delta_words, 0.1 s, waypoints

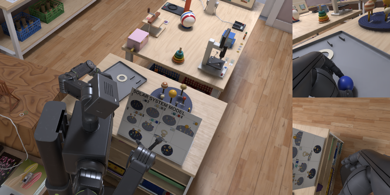R 87 985 612, -27 47 84, 53 80 -28, 81, tips 13 -10 103, 18 89 104, 3 90 105, -11 90 102, -24 88 86. L -109 1420 1363, 31 87 -37, -78 0 -63, 15, tips 13 -21 104, 13 -58 105, 6 -38 53, -8 -34 48, -18 -34 44. Base. Camera 1444, 7 74 67, 100 -10 0

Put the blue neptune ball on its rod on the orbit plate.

R right 1 away 1 tipnear 1t500500500i500500500m500500500r500500500l500500500 L right 1 up 3 close 15t501491498i502508498m500500500r499499499l500500500 B500500500
